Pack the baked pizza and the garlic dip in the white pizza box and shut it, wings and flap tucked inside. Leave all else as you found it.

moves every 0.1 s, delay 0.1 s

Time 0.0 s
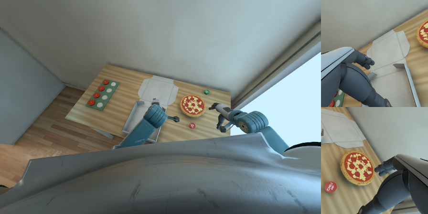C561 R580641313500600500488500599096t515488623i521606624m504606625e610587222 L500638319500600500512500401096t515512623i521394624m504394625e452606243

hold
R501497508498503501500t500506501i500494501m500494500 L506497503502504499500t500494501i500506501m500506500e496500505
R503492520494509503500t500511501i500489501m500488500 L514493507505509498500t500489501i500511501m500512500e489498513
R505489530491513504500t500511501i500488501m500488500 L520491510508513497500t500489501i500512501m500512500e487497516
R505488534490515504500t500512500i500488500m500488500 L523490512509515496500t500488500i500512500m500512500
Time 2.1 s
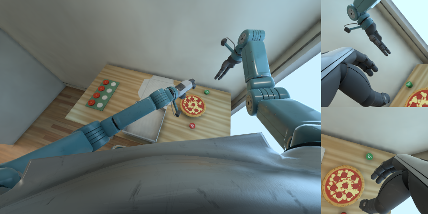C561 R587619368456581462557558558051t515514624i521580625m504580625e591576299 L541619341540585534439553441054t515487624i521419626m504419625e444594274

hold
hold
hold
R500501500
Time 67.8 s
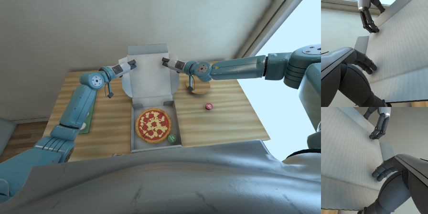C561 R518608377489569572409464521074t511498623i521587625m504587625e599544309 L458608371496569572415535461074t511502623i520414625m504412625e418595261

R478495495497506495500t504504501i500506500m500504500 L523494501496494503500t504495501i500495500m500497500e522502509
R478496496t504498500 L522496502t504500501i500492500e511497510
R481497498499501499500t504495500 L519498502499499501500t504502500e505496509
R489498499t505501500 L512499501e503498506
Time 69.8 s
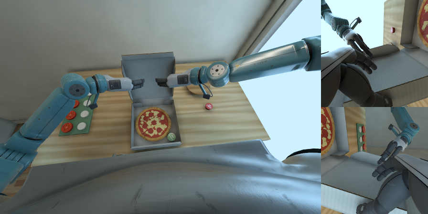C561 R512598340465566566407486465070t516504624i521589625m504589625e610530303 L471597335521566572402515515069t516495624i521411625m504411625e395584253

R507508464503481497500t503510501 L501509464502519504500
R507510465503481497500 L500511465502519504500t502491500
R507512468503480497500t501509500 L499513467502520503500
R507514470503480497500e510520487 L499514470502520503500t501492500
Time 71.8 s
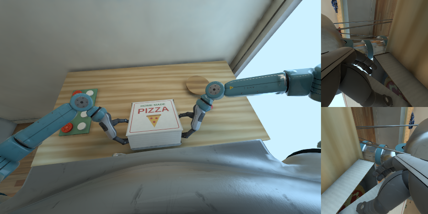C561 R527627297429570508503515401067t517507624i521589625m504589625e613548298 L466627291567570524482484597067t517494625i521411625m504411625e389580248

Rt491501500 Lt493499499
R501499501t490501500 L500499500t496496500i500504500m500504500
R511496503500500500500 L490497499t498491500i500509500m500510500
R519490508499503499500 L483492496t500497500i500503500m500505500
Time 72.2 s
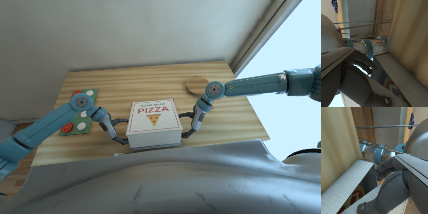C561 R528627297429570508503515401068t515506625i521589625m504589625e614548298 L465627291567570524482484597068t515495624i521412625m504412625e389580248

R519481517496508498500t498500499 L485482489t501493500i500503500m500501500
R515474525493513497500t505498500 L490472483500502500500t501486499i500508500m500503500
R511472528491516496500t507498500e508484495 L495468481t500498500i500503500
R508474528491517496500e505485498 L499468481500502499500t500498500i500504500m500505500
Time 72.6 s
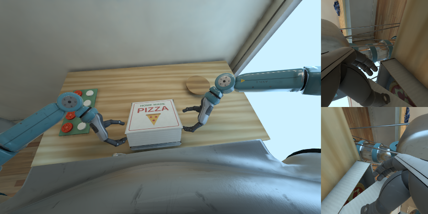C561 R535620304432572512492509401068t509506624i521589625m504589625e619544293 L460620286567570523483484597052t515485624i521419625m504418625e383574244

R502479526492517497500e501489501 L506468481500502499500t500498500i500503500m500501500
R495485525492517497500 L513469483501503500500t500501500i500501500
R488491523491517496500t501500500 L521473486501503500500t500498500i500502500m500502500
R483496521491517496500 L527478490500503500500t500501500i500500499
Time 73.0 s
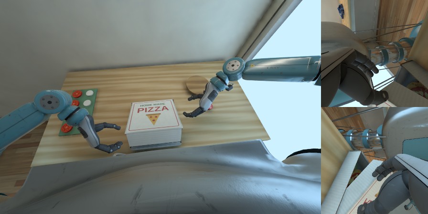C561 R536610316440578519468498405069t514505624i521589625m504589625e620538294 L462606278568570522486483598044t515482624i521424626m504421625e379568243

R478501520492517497500 L531483495i500500499
R475504519492517497500 L534489498500502499500i500499500
R473505518492516497500 L534496502
R473505518492516496500 L534501505
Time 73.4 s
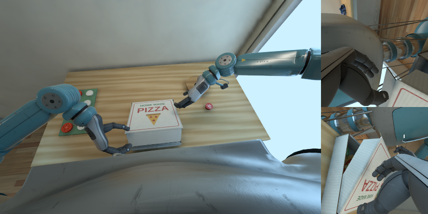C561 R528610325450584522445488418069t515505624i521589625m504589625e614539300 L475598275569570520489483598044t515483624i521424625m504424625e386574252

R473506518491517496500 L534504506
R473506518492517497500 L533504506
R473506518492517497500 L529504505
R473505518492517496500 L523503504
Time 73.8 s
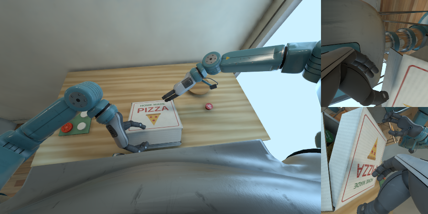C561 R516613332460589522426482436069t515505624i521589625m504589625e604539307 L489599277569570519490483598044t515483624i521423625m504424625e398582262

R473505518492517496500 L513501502
R473508517492517497500 L504500501
R473513514492516497500
R474519511492516497500
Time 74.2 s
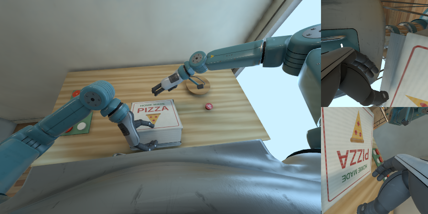C561 R505616340470594519411480459069t515505624i521589625m504589625e593539313 L496600279569570519490483598044t515483624i521423625m504424625e404584265

R476527506492516497500
R478532501492516497500
R482531498494513497500
R487524498496509498500
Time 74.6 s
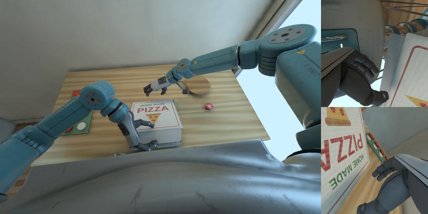C561 R495627343479597513403481484069t515505624i521589625m504589625e579543316 L496600279569569520490483598044t515483624i521423625m504424625e404584265

R493512499498505499500
hold
R500500500
hold
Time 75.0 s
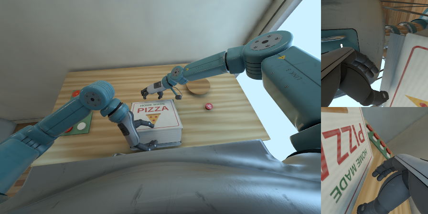C561 R491633342482598511402483493069t515505624i521589625m504589625e574546317 L496600279569569520490483598044t515483624i521423625m504424625e404584265

R500501499 L499502501
R501505497 L499507503
R501509494 L499513504502500501500
R500511493 L499518503506500501500
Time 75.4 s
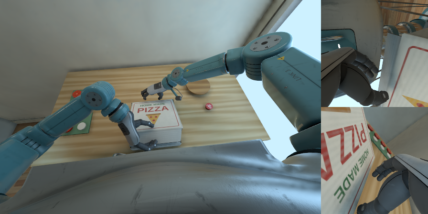C561 R492635341482598511402483493069t515505624i521589625m504589625e574547317 L495602280569569520490483598044t515483624i521423625m504424625e403584265

R500509494 L499520502510500501500
R500505497 L500519502514500501500
L500518503517500502500
Ri501500500 L500519503516500502500i501502500
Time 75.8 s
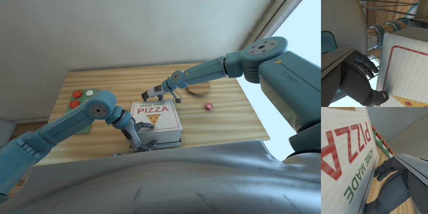C561 R492638340482598511402483493069t513505624i520589625m504589625e574549316 L495610281568566531490467594045t515483624i521422625m504424625e402586261

Rt503500500 L500522502512500501500
L500523501509500501500i501503500
L500522500506499501500
Rt504499501 L500521499501499500500i501504500
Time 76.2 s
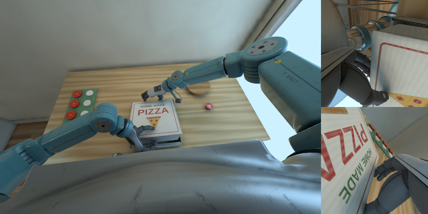C561 R492638340482598511402483493069t513505624i521589625m504589625e574549316 L495619282567562541491451587045t515483624i521422625m504424625e401587256

L499519500495500500500
Ri501499500 L499515502489500499500
Rt505500500 L500511503484500499500i500504500
L500509504483500499500i500505500
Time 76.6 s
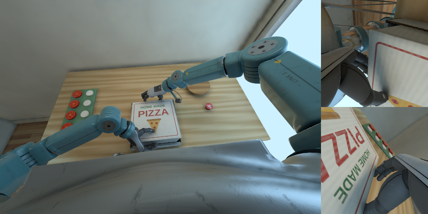C561 R492637340482598511402483493070t514504625i521589625m504589625e574549316 L495626281568565535490460591046t513483624i522421626m504424625e401588254

Rt505501500 L500506504486500499500i499506499
Ri501500500 L500503503t503499500
L500501502497500499500i499506499
Lt505499500
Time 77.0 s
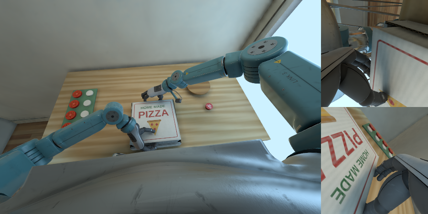C561 R492637340482598511402483493070t515504624i521589625m504589625e574549316 L495629281568569525490475596045t512483624i521423625m504424625e403589256

Lt505499501
Rt505501500 L500500501498499500500t506499501
L500500500493499500500i500506499
L500501499488500499500
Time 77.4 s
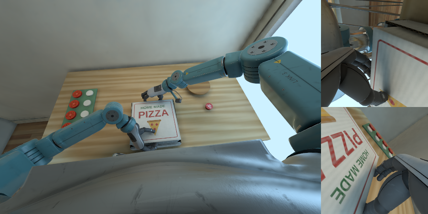C561 R492637340482598511402483493069t515505624i521589625m504589625e574549316 L495628281569568524490477597044t513483625i521424625m504424625e403589256

L501501498484500499500t506499500
L501501497483500499500i500504500
L500502498483500498500t505498500
L500503499484500498500i500501500
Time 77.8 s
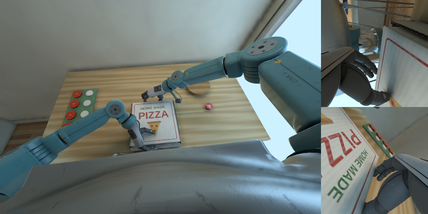C561 R492638339482598511402483493069t517505624i522589625m504589625e574549316 L495629279570571509490498599044t516485625i521427625m504424625e406590258

Rt501500500i499500500 L500505500485499499500t504497500i500498500
L501505500488499499500t503497499i500496500
Rt499500500 L501503500494500499500t502497499i500496500
hold
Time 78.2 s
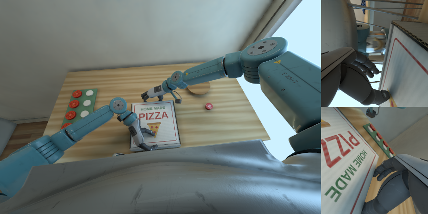C561 R492638339482598511402483493069t518505624i521589625m504589625e574550316 L495631279572570496489517598043t517483624i521426625m504424625e409591260

Rt499500500 L500501499t501498500
Rt499500500
R500496501t498496500i500503500m500503500 L500497499t501503500i500496500m500496500
R500486505t498493500i500505500m500505500 L501487499t501510500i500490500m500490500
R502475508t499495500 L498476500t500517500i500485500m500485500
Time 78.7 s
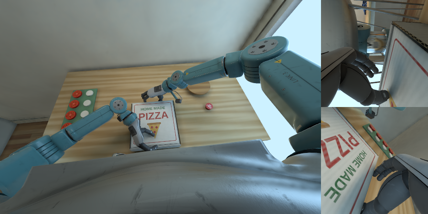C561 R492637339482598511402483493072t516503624i521590625m504590625e574549316 L495630279572570496489517598046t517483624i521422625m504422625e409591260

R510469508 L490470501t498516500i500486500m500486500
R521468506i500501500 L479470503
R534471502 L468476504
R543474498 L460481504
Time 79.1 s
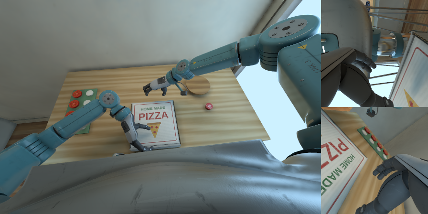C561 R498624342482598511402482493079t515500624i521594625m504594625e579539317 L489618280572570496489517598079t516500624i521406625m504406625e404588260

R547477497 L457484504
R547477497 L456484505
R547478497 L456485505
R544479497 L459486504
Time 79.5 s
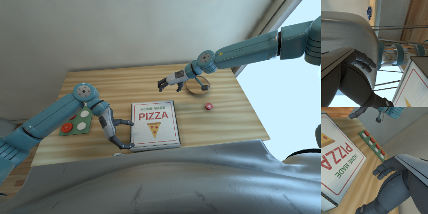C561 R518613341482598511402482493080t515500624i521594625m504594625e597529311 L470611282572570496489517598080t515501624i521406625m504406625e393580256

R536483498 L467488503
R525488499 L477492503
R512494500 L488496502
hold
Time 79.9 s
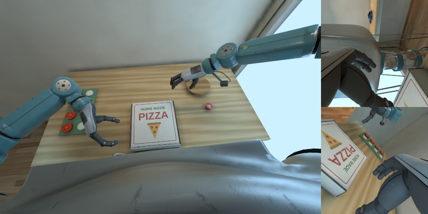C561 R531607340482598511402482493080t515500624i521594625m504594625e609524303 L458606283572569496489517598080t515501624i521406625m504406625e385573252

hold
hold
R500500500
hold
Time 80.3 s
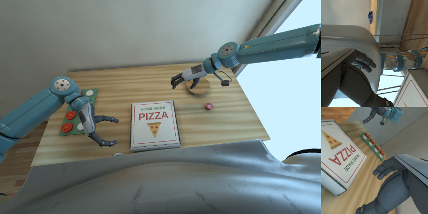C561 R532607340482598511402483493080t515500624i521594625m504594625e610524303 L457606283572569496489517598080t515501624i521406625m504406625e385573252

hold
hold
hold
hold
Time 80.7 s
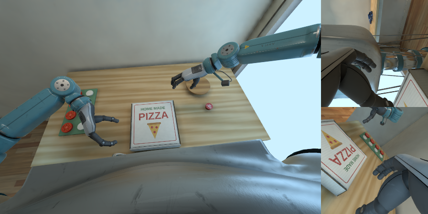C561 R532607340482598511402483493080t515500624i521594625m504594625e610524303 L457606283572570496489517598080t515501624i521406625m504406625e385573252

done
